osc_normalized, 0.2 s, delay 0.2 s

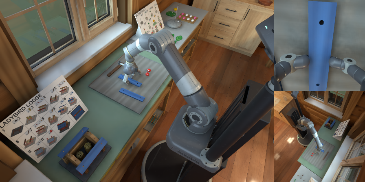R 627 -225 20, 0 -1 -100, 3 -100 1, 35, tips 0 -30 158, 30 110 168, 0 28 160, -30 111 168. Base. Camera 104 614 1025, 31 -58 -75, -85 -52 4

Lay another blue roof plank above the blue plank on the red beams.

[-0.044, 0.195, 0.159, 0.005, -0.024, 0.082, 0.74, 0.000, 0.013, -0.005, 0.000, -0.029, 0.015, 0.000, -0.013, -0.006, 0.000, -0.017, 0.010, 0.000, 0.000, 0.000]
